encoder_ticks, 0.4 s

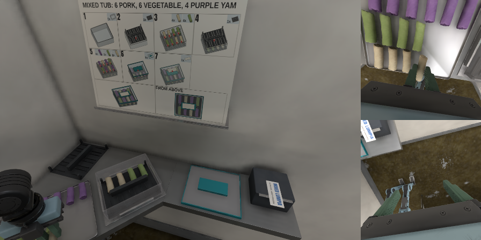R joints 9 113 9 134 105 -72 46, 328 -362 1023, 0 0 -100, 0 -100 0, 110. L joints 72 95 -81 132 72 -67 83, 274 421 854, -1 0 -100, 66 -75 -1, 20. Torso joints 455. Base. Head 14 35. Camera 170 21 1388, 80 20 -57, 24 -97 0
2147,3339,2155,3577,3237,1232,2577,110,2869,3124,1123,3555,2862,1284,2992,20,455,0,0,2048,2206,2446

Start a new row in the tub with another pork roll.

2148,3339,2155,3576,3238,1232,2576,110,2970,3008,1194,3547,2941,1120,3068,16,454,0,0,2048,2205,2446
